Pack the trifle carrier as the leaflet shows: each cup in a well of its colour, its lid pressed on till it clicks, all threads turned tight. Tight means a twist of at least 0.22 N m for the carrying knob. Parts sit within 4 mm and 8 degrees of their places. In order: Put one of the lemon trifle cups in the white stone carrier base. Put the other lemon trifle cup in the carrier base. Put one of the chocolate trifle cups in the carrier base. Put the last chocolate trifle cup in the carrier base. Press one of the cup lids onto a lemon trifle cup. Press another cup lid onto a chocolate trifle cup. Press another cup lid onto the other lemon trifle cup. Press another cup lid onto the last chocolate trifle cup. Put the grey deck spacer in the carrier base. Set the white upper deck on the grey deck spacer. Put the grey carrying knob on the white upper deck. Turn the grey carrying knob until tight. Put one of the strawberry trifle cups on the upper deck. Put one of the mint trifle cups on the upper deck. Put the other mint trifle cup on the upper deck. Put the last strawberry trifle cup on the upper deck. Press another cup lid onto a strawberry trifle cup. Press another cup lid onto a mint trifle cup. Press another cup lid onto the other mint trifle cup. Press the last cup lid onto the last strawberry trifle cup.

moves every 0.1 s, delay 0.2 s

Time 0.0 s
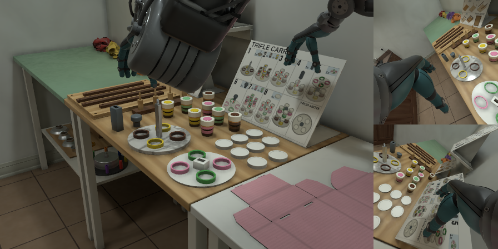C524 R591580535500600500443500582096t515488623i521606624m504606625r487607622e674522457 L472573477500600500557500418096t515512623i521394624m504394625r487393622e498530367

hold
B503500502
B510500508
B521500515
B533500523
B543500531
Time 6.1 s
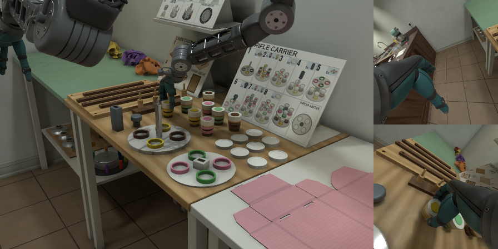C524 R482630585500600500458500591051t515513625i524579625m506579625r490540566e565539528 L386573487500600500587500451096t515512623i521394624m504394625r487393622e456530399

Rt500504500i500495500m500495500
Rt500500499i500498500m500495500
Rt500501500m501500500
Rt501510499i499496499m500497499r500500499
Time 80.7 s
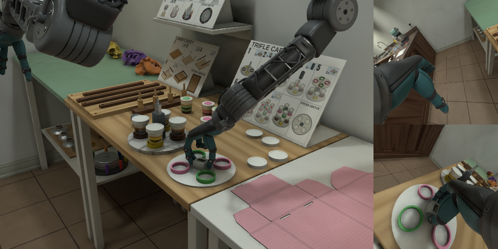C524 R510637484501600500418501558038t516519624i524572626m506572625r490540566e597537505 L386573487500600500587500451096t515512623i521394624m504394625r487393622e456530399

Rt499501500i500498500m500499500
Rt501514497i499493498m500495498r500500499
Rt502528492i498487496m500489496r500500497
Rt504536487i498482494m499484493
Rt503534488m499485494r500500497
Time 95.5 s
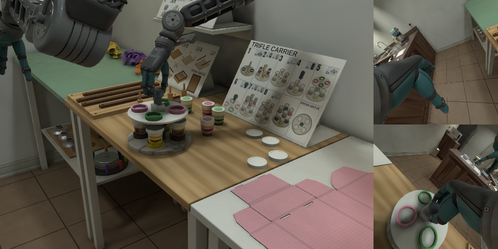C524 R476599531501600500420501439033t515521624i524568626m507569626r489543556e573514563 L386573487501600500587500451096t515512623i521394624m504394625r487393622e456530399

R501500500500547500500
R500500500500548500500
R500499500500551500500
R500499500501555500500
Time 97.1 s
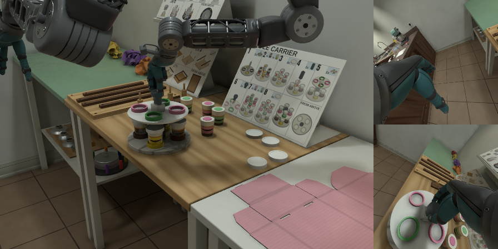C524 R477599531500600500463500593034t516521625i524569626m507570626r489543556e578543508 L386573488501600500587500451096t515512623i521394624m504394625r487393622e456530399

R500500499500485500500t500495500i500504500m500505500
R500500500500471500500t499492500i500510500m500510500r500498504
R500500501500457500500t499496500i500508500m500509499r500499505e524483554
R500500500500447500500i500504500m500504500r500500506
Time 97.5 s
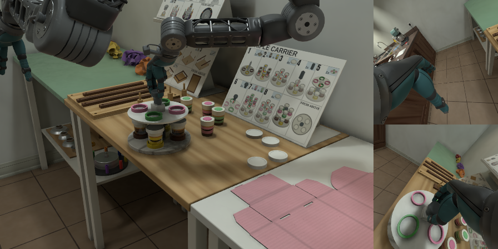C524 R477600531501600500440500580049t516514625i524578626m507579626r489542558e581541514 L386573487501600500587499451096t515512623i521394624m504394625r487393622e456530399

R500499500500442500500r501499506
R501500499499442500500m500498500
R500499500499447500500r500499503
R501499501499453500500
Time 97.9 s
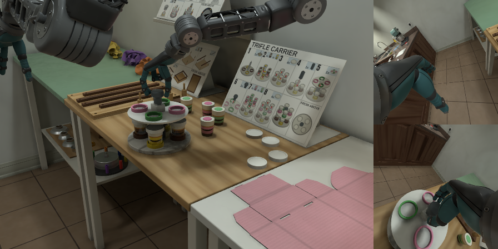C524 R476600530501600501403501522051t516514625i524579626m507580626r490541564e586529542 L386573487500600500587500451096t515512623i521394624m504394625r487393622e456530399

R501499501498457500500r500500501
R501500502498460500500
R500500503499463500500
R500500501499463500500e475487515
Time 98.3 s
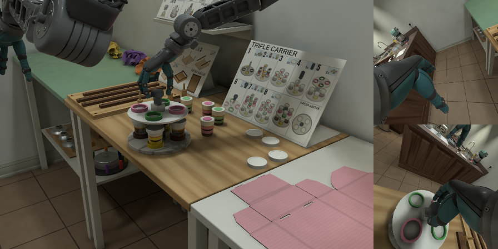C524 R477599531501600501408501461051t515514625i524579626m507579625r490540566e577514563 L386573487500600500587500451096t515512623i521394624m504394625r487393622e456530399

R500500501499461500500
R499499500499459500500
R499499500499456500500
R500500500500450500500
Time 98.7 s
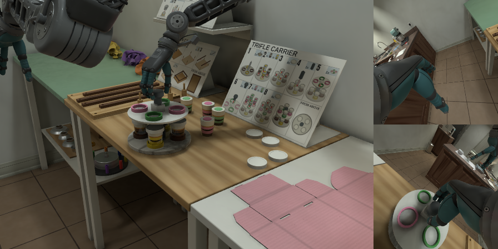C524 R477599531501600500441501420051t515514625i524579626m507579625r490540566e567511567 L386573487500600500587500451096t515512623i521394624m504394625r487393622e456530399

R500500500500444500500
R499499501500442500500
R499499501500441499500
R499500501500441499500e449497485
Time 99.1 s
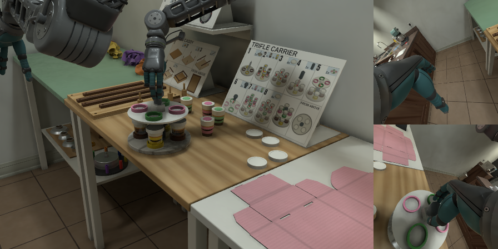C524 R477599531500600500511500401051t515514625i524579626m507579625r490540566e550513563 L386573487500600500587500451096t515512623i521394624m504394625r487393622e456530399

R499500500501441500500
R499500501501441500500e457490486
R500501501501444499500
R498500502502452499500
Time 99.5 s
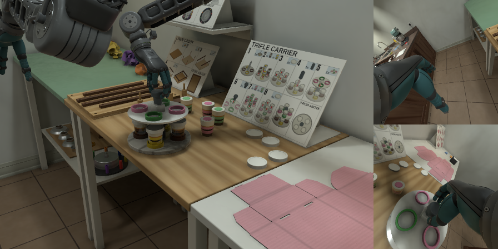C524 R477599531500600499580499440051t515514625i524579626m507579625r490541566e532512558 L386573487500600500587500451096t515512623i521394624m504394625r487393622e456530399

R500500501501465500500
R500500500501481500500
hold
hold
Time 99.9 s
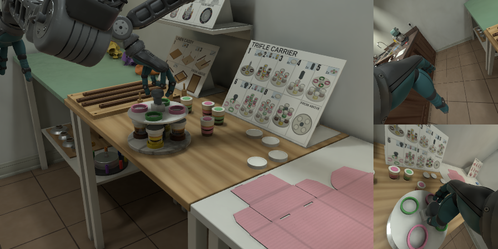C524 R477599531501600499599499487051t515514625i524579626m507579625r490541566e525510555 L386573487501600500587499451096t515512623i521394624m504394625r487393622e456529399

hold
R499500501t500505500i500494500m500495500
hold
Rt499505500i500494500m500495500
Rt499504500i500493500m500495500
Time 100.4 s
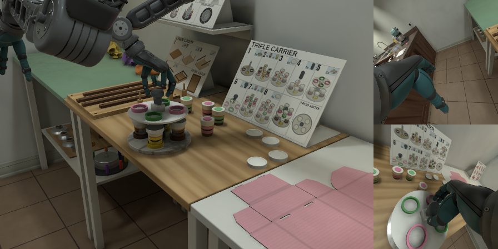C524 R477599531501600500599499488045t516516625i524576626m507577625r490541566e524510555 L386573487501600500587500451096t515512623i521394624m504394625r487393622e456529399

Rt500504500i500493500m500495500
Rt500505500i500493500m500495500
Rt500504499i499497499m500498499
R499500500500502500500t501511498i499494498m500495498r500500498
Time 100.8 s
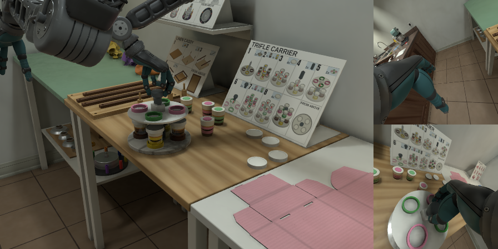C524 R477599531501600500599499488035t515520625i524569626m507571626r490541566e524510555 L386573487501600500587499451096t515512623i521394624m504394625r487393622e456529399

R499500500501515500500t501518496i498491497m499492497r500500497
R500500499501530500500t502519495i499490497r500500497e511502506
R500500499500545501500t502519495i498488497m499490497r500500497
R500500499500554501500m500490497r500500497
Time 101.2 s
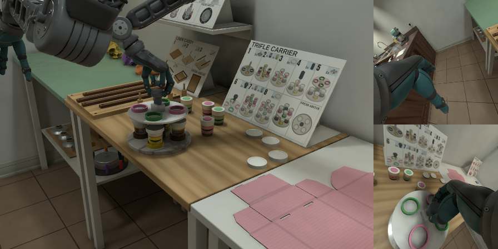C524 R477599532501600501595499468033t515521624i524569626m506571625r490541563e526510555 L386573487501600500587499451096t515512623i521394624m504394625r487393622e456530399

R500500499499559501500r500500497e538504516
R500500499500560501500r500500497
R499500499500560501500
R499500500500559501500t501519496r500501497
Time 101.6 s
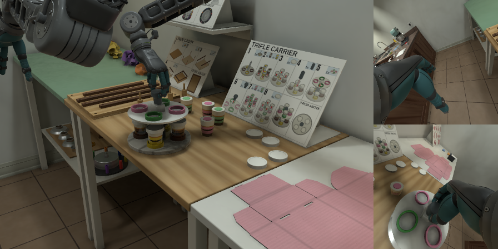C524 R477599531501600501534501406033t515521624i524568626m506570625r490541559e541512561 L386573487501600500587500451096t515512623i521394624m504394625r487393622e456529399

R499500500500559501500e550495513
R499500500500558501500
R499500501500551501500i499489497r500501499
R499500501500544501500
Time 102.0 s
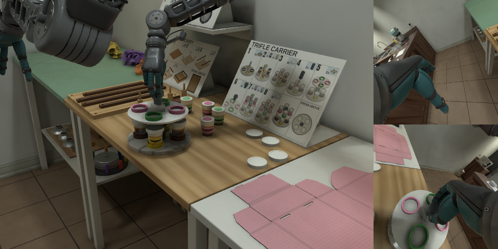C524 R477599531501600501455501411033t515521624i524568626m506570625r490542556e560511566 L386573487501600500587499451096t515512623i521394624m504394625r487393622e456529399

R499500501500539501500
R499500501500537501500
R499500501500535500500e523509491
R499500500500534500500
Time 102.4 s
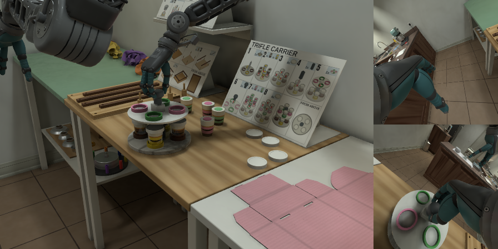C524 R477599531501600500418501442033t515521624i525568626m507570625r490542556e571509567 L386573487501600500587499451096t515512623i521394624m504394625r487393622e456529399

R499500500500536500500
R499500500501541500500
R499500500501545500500
R499500501501551500500
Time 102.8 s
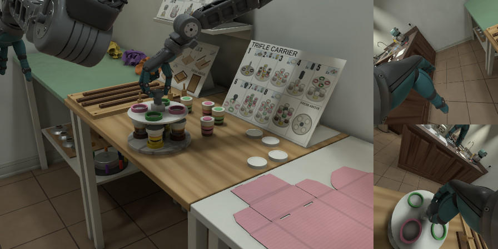C524 R476599531501600500400501498033t514521624i525568625m507570625r490542556e581519557 L386573487501600500587499451096t515512623i521394624m504394625r487393622e456530399

R499500502501556500500
R500500502501559500500e496540427
R500499502501560500500
R500499501501554500500
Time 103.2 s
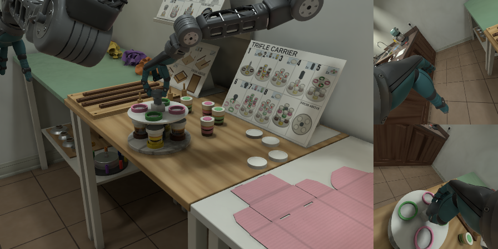C524 R476600531501600499427501568033t515521624i525568625m507570625r490542556e585535531 L386573487501600500587499451096t515512623i521394624m504394625r487393622e456530399

R500499500501545500500e472516452
R501499500501527499500
R501499500501511499500
hold
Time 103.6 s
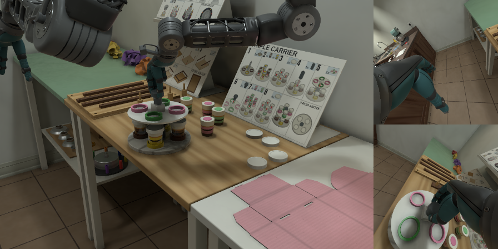C524 R476600531500600500471500596033t515521624i525568625m507570625r490542556e575542511 L386573487500600500587500451096t515512623i521394624m504394625r487393622e456530399

hold
Rt501512498i499494499m500494499
Rt500502500i500499500m500499500
Rt500498500i500502500m500502500
R500500500500497500500t500497500i500503500m500504500
R500501499500485500500t500493499i500510499m500508499r500499502
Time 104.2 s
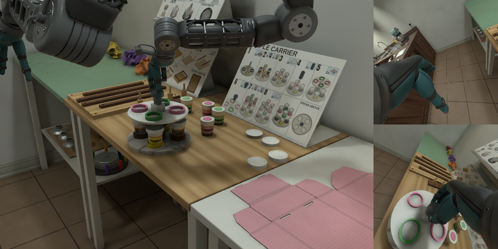C524 R477600531501600500473500596036t516519625i525569626m507571626r490542556e575543511 L386573487500600500587500451096t515512623i521394624m504394625r487393622e456530399

R500501499500471500500t499493500i499510500r500499505
R501500500500457500500t500497500i499507500r500499505
R500500499499447500500i499502500r500499506
R500500499499442500500r500499505e517466572
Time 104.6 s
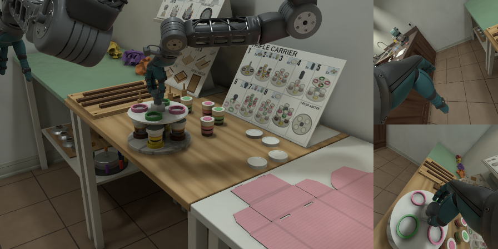C524 R477600531501600501441500581052t515513624i524580626m507579625r490541560e582539521 L386573487501600500587499451096t515512623i521394624m504394625r487393622e456530399

R500499498499442500500t500501500
R500499499499445500500r500500502
R501500499499448500500
R501500501499454500500
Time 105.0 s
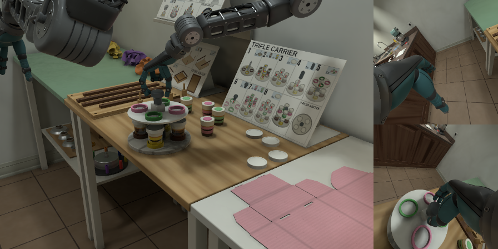C524 R476600531502600501401501515050t515514624i524580625m507579625r490540565e584525548 L386573487500600500587500451096t515512623i521394624m504394625r487393622e456529399

R501499502498459500500
R500499501498463500500
R500499502499464500500
R500500501499464500500
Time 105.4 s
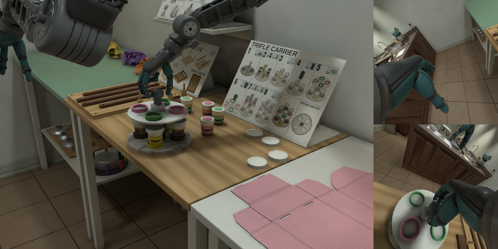C524 R477599531501600501412501452050t515514624i524580625m507579625r490540566e574511565 L386573487500600500587500451096t515512623i521394624m504394625r487393622e456530399

R500500501499464500500
R499500499499463500500
R500500499499455500500
R500499500499447500500
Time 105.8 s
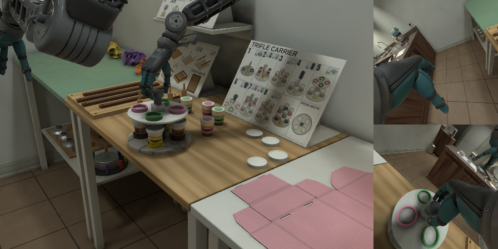C524 R477600531501600501442501419050t515514624i524580625m507579625r490540566e564508568 L386573487500600500587500451096t515512623i521394624m504394625r487393622e456529399

R499499501500443500500
R499500501500442500500e449503488
R499500500500442499500
R499499501501442499500
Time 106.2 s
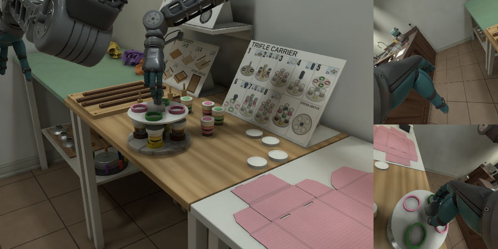C524 R477599531500600499514500401050t515514624i524580625m507579625r490540566e548511564 L386573487500600500587500451096t515512623i521394624m504394625r487393622e456530399

R500500501501441500500
R500501502501443500500e461494484
R500500501501451499500e466490488
R499500501502462499500
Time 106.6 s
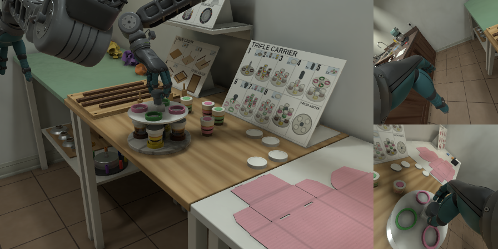C524 R477599531500600499581499442050t515514624i524580625m507579625r490540566e530510558 L386573487500600500587500451096t515512623i521394624m504394625r487393622e456529399

R500500501502478500500
hold
R500500501500499500500
hold
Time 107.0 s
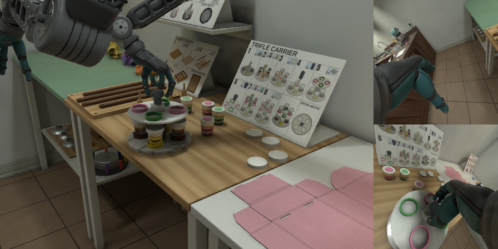C524 R477599531500600500597500474050t515514624i524580625m507579625r490540566e524508556 L386573487501600500587499451096t515512623i521394624m504394625r487393622e456529399

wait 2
Rt500501500i500499500
Rt500505500i500495500m499496500
R500499500
Rt500505500i500495500m500496501
R500500500t500504500i500495500m500496501
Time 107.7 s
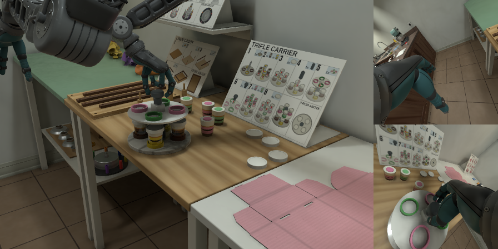C524 R477599531501600500597499474043t515518625i524576625m506576625r490540566e524508556 L386573487501600500587500451096t515512623i521394624m504394625r487393622e456529399

Rt500504500i500495500m500495500
Rt500499500i500495500m500494500
Ri500495500m500494500
R500501500500502500500t500505499i500498499m500498499
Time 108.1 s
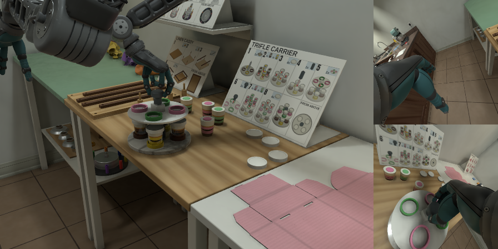C524 R477599531501600500597499474036t515520625i524571626m506572626r490540566e524508556 L386573487501600500587500451096t515512623i521394624m504394625r487393622e456529399

R499501500500515500500t501514498i499497499m500497498r500500498
R499500500500530500500t501521495i499494498m500494497r500500497
R501500500500545500500i499491498m500491497r500500497e524503513
R501501499500554500500t502519496i499490498m500490497r500500497
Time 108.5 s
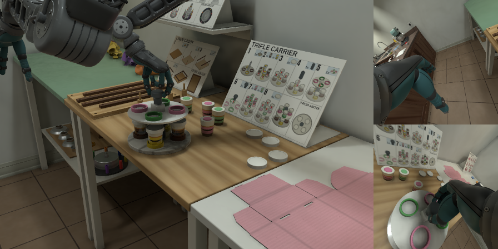C524 R477599531501600500592499461034t515521624i524570625m506571625r490540565e527509557 L386573487501600500587500451096t515512623i521394624m504394625r487393622e456529399

R501500499500558500500r500500497
R501500499500559500500m499490497r500500497
R500501499500559501500r500501497e549498517
R500501499500559501500
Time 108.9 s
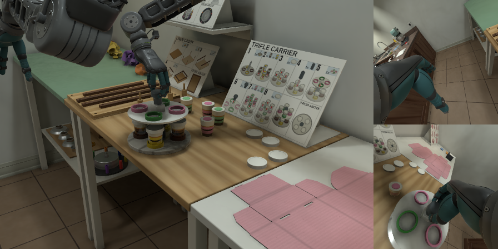C524 R477599531501600500532500405033t515522624i524569625m507571625r490540560e542510563 L386573487501600500587500451096t515512623i521394624m504394625r487393622e456530399

R500500499499558501500m500491497r500501498
R500501499499555501500
R500501500500549501500r500501498
R500501499500542500500
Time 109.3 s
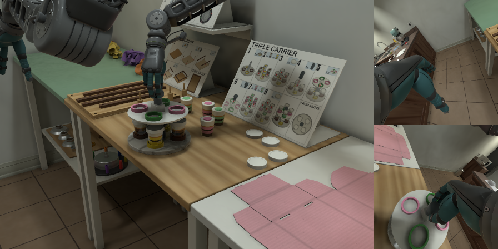C524 R477599531501600500462500407033t515522624i524569625m506571625r490542558e561508568 L386573487501600500587499451096t515512623i521394624m504394625r487393622e456529399

R500501499500538500500e527506495
R500500498500537501500e533520483
R500500498500537501500e535527475
R499500499500537501500
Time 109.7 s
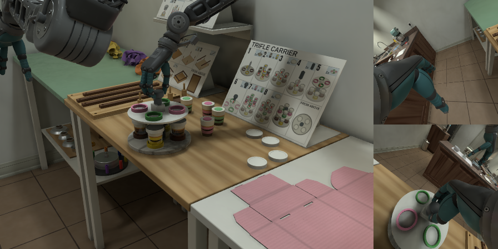C524 R477599531501600500414501450033t515522624i524569625m506571625r490542556e572510566 L386573487501600500587499451096t515512623i521394624m504394625r487393622e456530399

R499500499500540500500t504519495i498491498r500501500
R498500499501545500500
R498500499501550500500
R499500500501555500500
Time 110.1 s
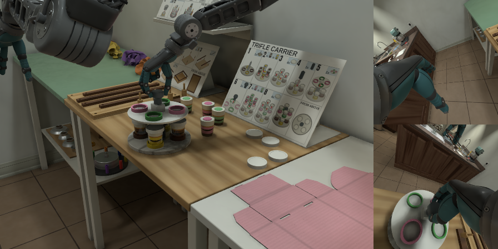C524 R477600531501600499400501495033t515522624i524569625m506571625r490543556e584523552 L386573487501600500587499451096t515512623i521394624m504394625r487393622e456530399

R499500501501559500500e497540422
R499500501501561500500
R499500501501558500500e471526429
R500500500501551499500e466517454
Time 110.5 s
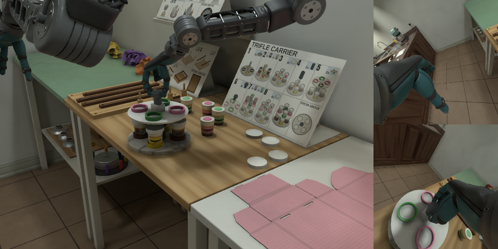C524 R476600531500600499433501574033t516521624i524569625m506570625r490543556e584538522 L386573487501600500587499451096t515512623i521394624m504394625r487393622e456529399

R500500499501540499500e468509482
R500500499501523499500
hold
hold
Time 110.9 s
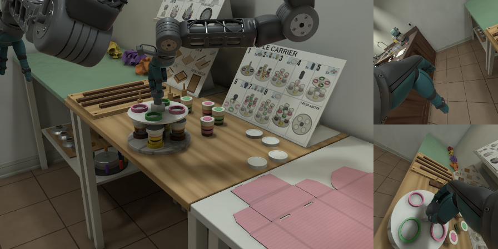C524 R477600531500600500481500598033t516522624i524569625m506570625r490543556e573543511 L386573487500600500587500451096t515512623i521394624m504394625r487393622e456530399

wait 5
Rt501514497i499493498m500494498
R500499499t500504500i500498500m500498500
Rt500499500i500501500m500501500
R500500499500498500500t500497500i500503500m500503500
R499501499500486500500t500495500i500506500m500505500
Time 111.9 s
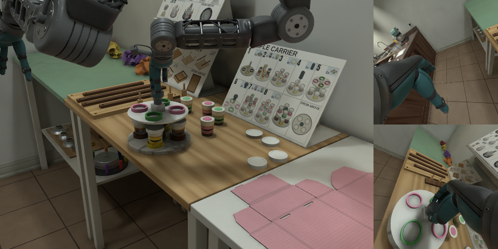C524 R477600531501600500483500599036t516520625i524571626m506572626r490543556e572543510 L386573487501600500587500451096t515512623i521394624m504394625r487393622e456530399

R500501499500472500500t500493500i500509500m500508500r500498504e520492530
R501500500500457500500t499495500i500506500m500507500r500497507
R500500501500448500500t499498500m500503500r500497507
R500500500500444500500r500499505e522469565
